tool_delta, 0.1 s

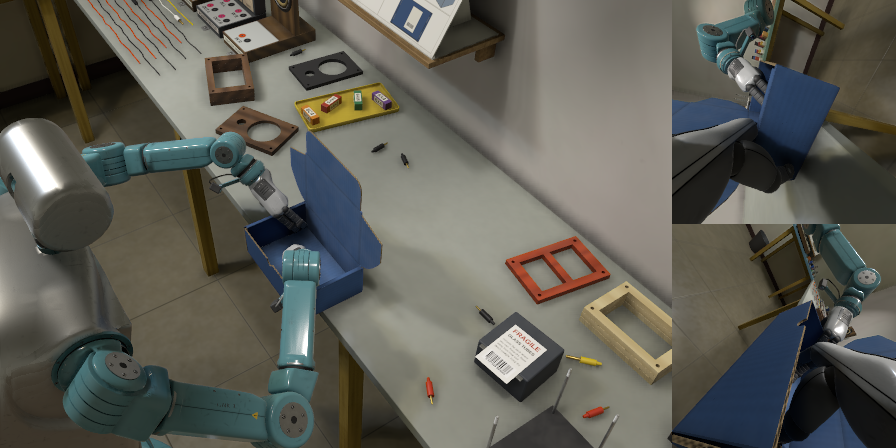R -62 1172 994, 35 91 22, -46 -4 89, 66, tips 12 6 124, 19 87 125, 4 87 125. L -108 1163 1160, 47 86 21, -53 9 84, 5, tips 16 -48 120, 21 -68 125, 4 -69 125. Base. Camera 1969, 0 71 70, 100 1 0

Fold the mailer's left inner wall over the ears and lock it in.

R504497512501502500499t503501500i502500501m500500500 L505502510500501500495t501494497i500504499m500503499 B500500500
